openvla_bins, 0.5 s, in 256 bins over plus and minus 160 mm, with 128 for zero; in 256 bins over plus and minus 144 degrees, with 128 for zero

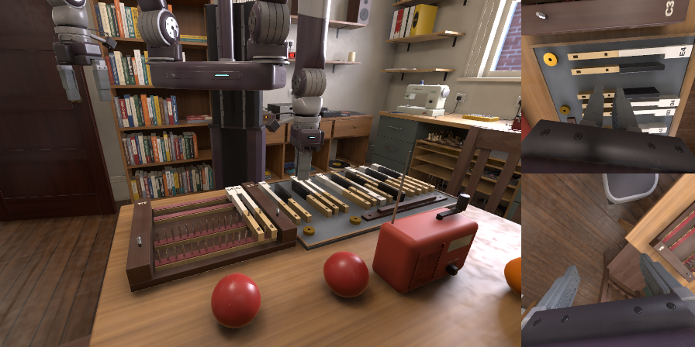R -448 -203 630, -1 93 37, 96 11 -25, 94. L 108 0 635, -1 93 37, -15 -36 92, 18. Base. Camera 341, 1 -93 -36

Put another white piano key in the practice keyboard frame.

128 128 128 128 128 128 255 183 105 188 129 93 114 49 128 128 128
